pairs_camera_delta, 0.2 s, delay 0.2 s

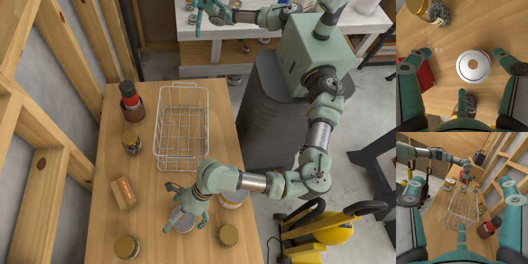R 35 -425 903, 8 92 -38, -99 10 4, 142, tips 0 -82 147, 71 41 147, -71 41 147. L -55 281 793, -41 69 60, -28 -72 64, 124, tips 0 70 147, 61 -35 146, -61 -35 147. Camera 951, 3 -49 -87

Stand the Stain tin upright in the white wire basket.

R: position x=-1 y=+0 z=+0 | L: position x=+6 y=-8 z=+5 rotation rx=+0.2 ry=+0.3 rz=+0.2 grip=+1 thumb thumb_x=+0 thumb_y=+0 thumb_z=+0 index index_x=+0 index_y=+0 index_z=+0 middle middle_x=+0 middle_y=+0 middle_z=+0
